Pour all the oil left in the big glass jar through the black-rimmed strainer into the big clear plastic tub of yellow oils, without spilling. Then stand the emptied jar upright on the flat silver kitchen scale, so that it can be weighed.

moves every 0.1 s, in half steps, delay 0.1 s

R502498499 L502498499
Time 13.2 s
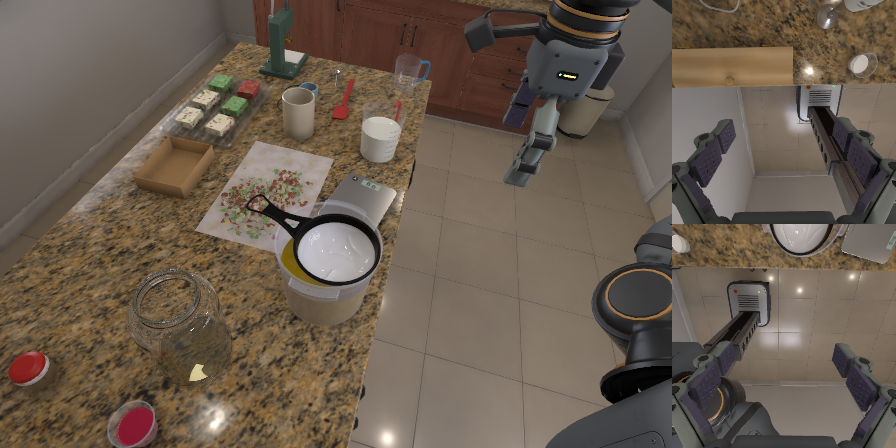C549 R558569341500600500528500596106e631546343 L474609184500600500527500596106e542531145

R499500498
R487504500499498504500
R467512502499496511500
R439522504497492518500
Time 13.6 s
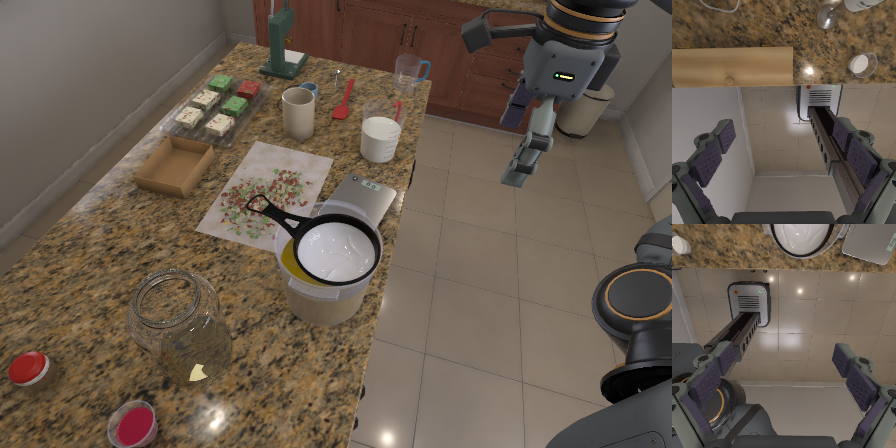C549 R557569341499600500527500596106e631545343 L474609184500600500527500596106e542531145

R411532504495488525500
R387540505493484533500
R367546503493482540500
R352550501494480548500
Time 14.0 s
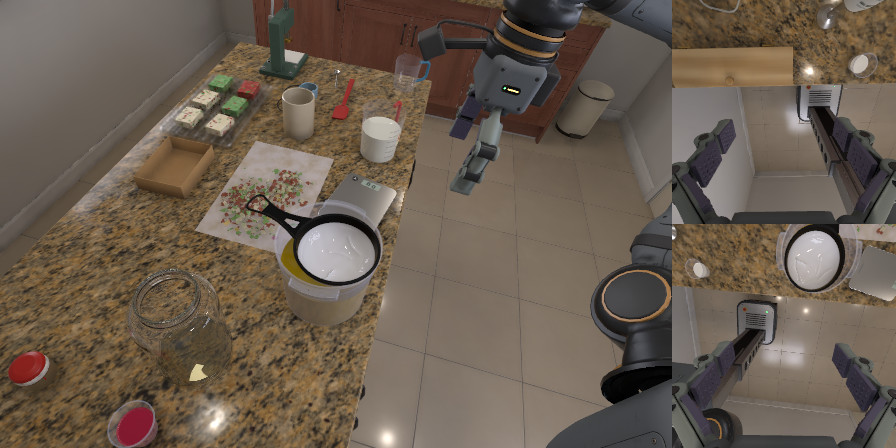C549 R542574342487599497520506598106e627545346 L474609184500600500527500596106e542531145

R345552499493480552500
R342552496495480558500
R345548493495480560500
R353542490494482562500
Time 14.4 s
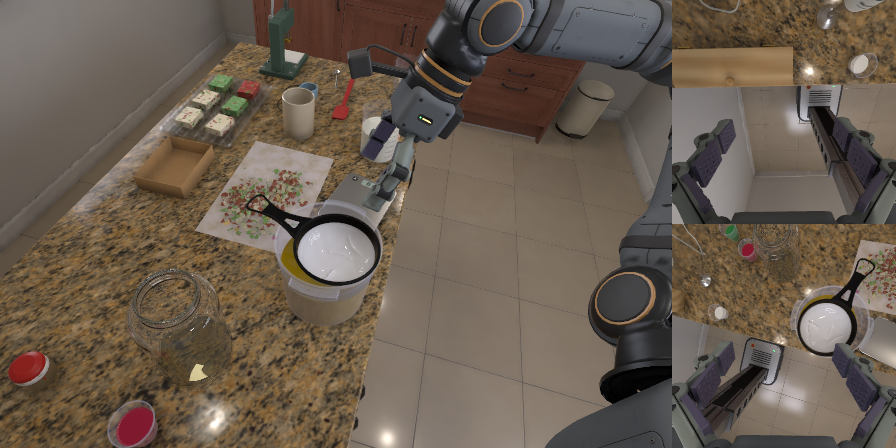C549 R511586342457589488503515599106e618546352 L474609184500600500527500596106e542531145

R365536489494484562500
R380528490496488562500
R399522491497490557500
R418516491497494553500
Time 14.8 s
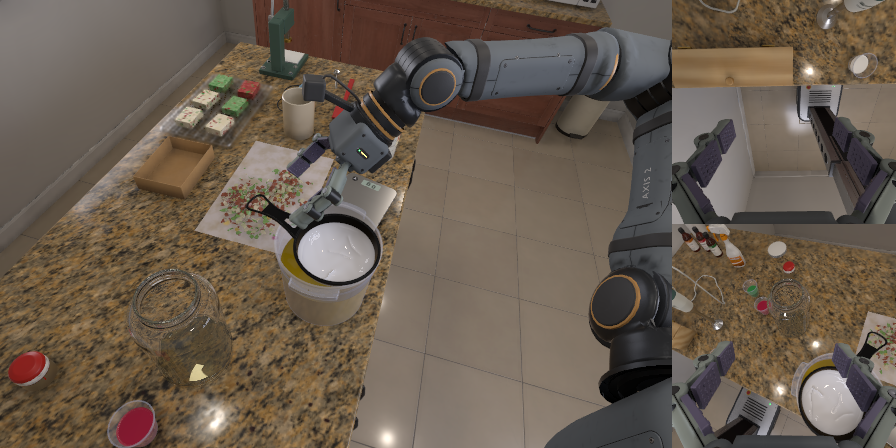C549 R488593341430568480488516598106e610552358 L474609184500600500527500596106e542531145

R436512494497496547500
R453508496498498540500
R468504497499498532500
R480502498498500521500
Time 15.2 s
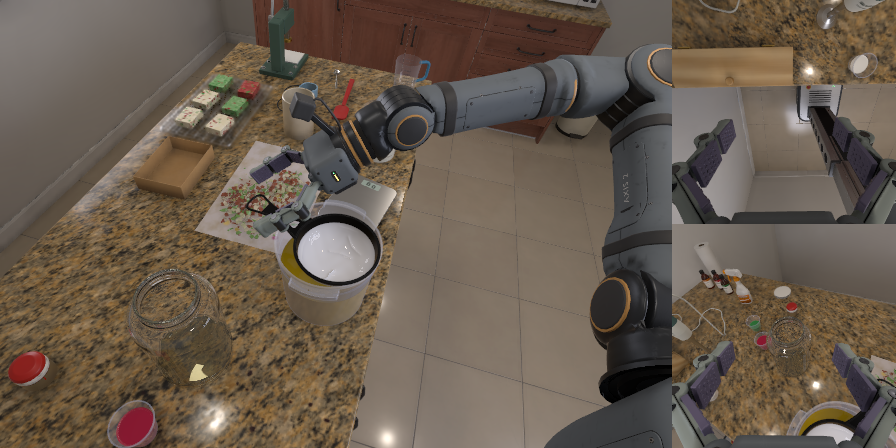C549 R476596340415547476481514597106e605558363 L474609184500600500527500596106e542531145

R491500498500500513500
hold
hold
hold
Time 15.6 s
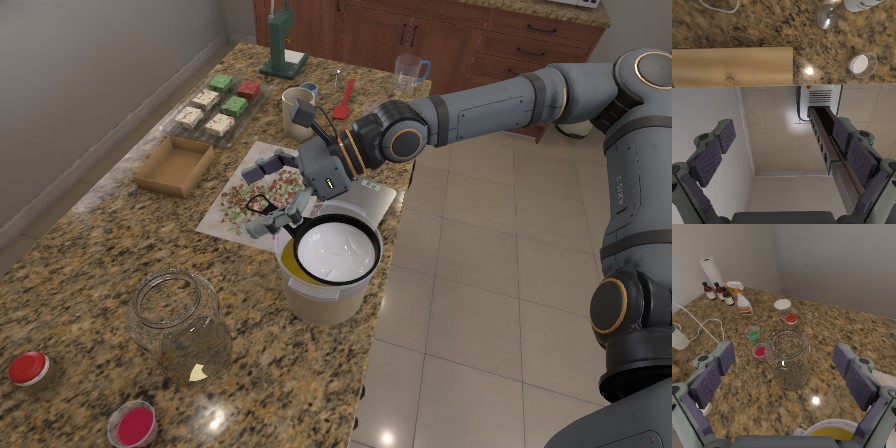C549 R474596340412541476479512597106e604560364 L474609184500600500527500596106e542531145

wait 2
R503500497500498506500
R503500495502494512500
R502502493502492520500
R500502492504492526500e510668526 L504498499
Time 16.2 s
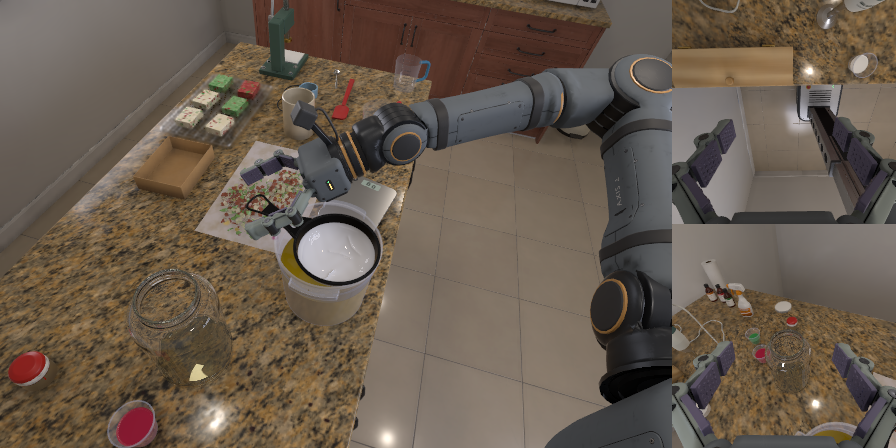C549 R473596339411538475478511597106e604564365 L474609184500600500527500596106e542531145

R493506492505494532500e504662520
R489508493505496538500
R486512494506500540500
R481512493505504538500
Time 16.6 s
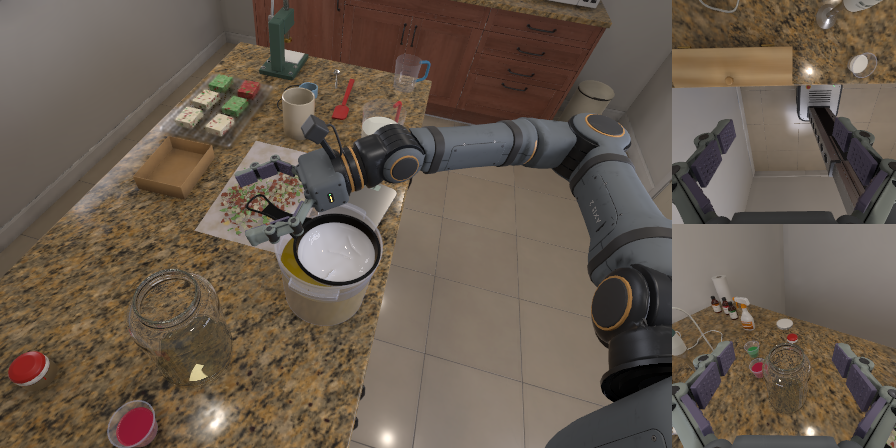C549 R472597338407522472472504596106e605588368 L474609185500600500527500596106e542531144

R477516492503510537500
R473520494502516533500
R471528494500520529500
R469532493499524525500
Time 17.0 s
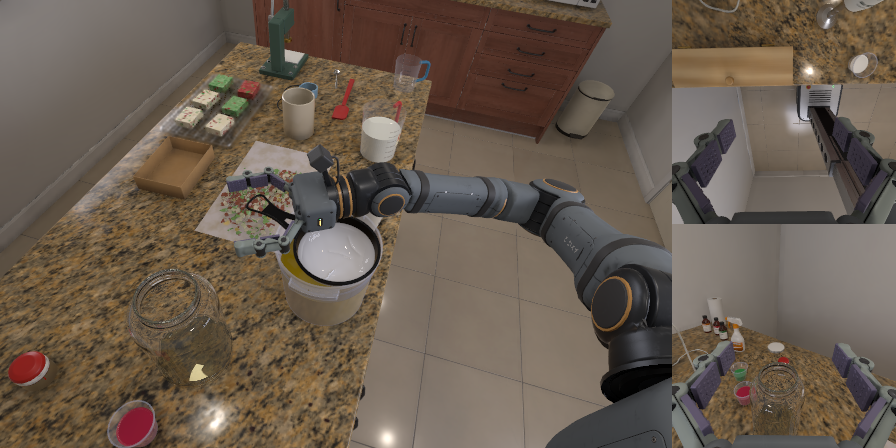C549 R467601337403501476476495597106e601620360 L474609184500600500527500596106e542531144

R467540487498526520500
R466546483496530514500
R466554477496530507500
R465560473494532502500
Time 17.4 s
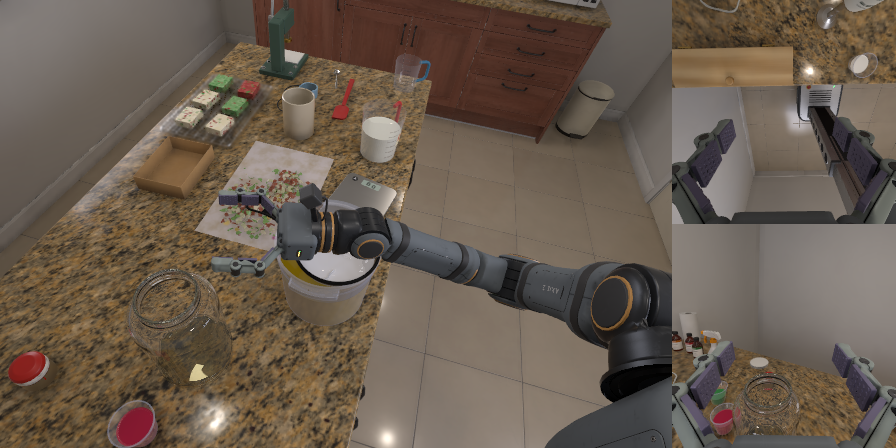C549 R461608336401487492493494600106e592647338 L474609184500600500527500596106e542530144

R466564464493530496500
R469566459491528492500
R477556459491522490500
R483544465493516490500
